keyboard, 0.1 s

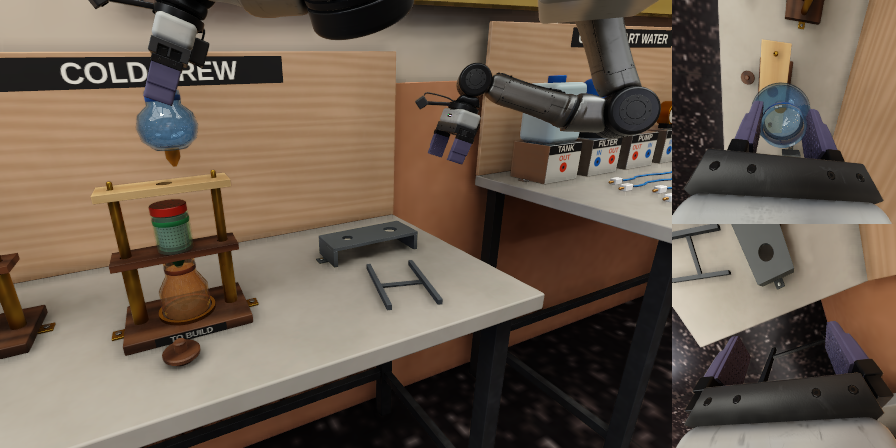R 261 171 948, -33 94 -8, -21 1 98, 94. L -264 6 619, -36 92 -14, -36 1 93, 49. Camera 386, -1 34 94, 100 3 0

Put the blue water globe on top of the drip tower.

L> a2 f4 s5 q1 x12
